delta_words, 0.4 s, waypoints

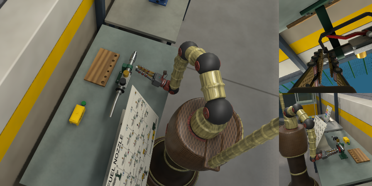R 131 1429 913, -90 -22 38, -27 -39 -88, 14. Base. Camera 1556, 8 89 45, 100 -9 0

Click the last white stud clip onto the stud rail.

R left 16 up 4 away 6 tipnear 4 tipleft 1 close 6 B500500500
